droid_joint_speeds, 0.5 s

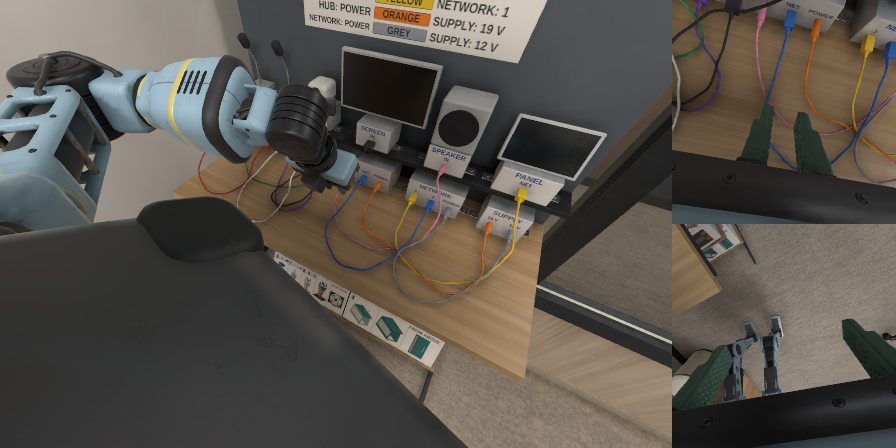R joints 153 56 -102 113 114 -98 56, 433 -276 306, 0 0 -100, 0 -100 0, 110. L joints 114 74 -89 133 59 -81 77, 468 340 143, 46 12 -88, 26 -97 0, 22. Torso joints 392. Base. Head 44 50. Camera 175 54 511, 46 45 -77, 70 -71 0

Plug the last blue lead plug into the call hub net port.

[0.00, 0.00, 0.00, 0.00, 0.00, 0.00, 0.00, 0.00, 0.02, 0.70, 0.17, 0.04, 0.34, 0.08, -0.57, 0.46, 0.000, 0.000, 0.000, 0.000, 0.00, 0.00]
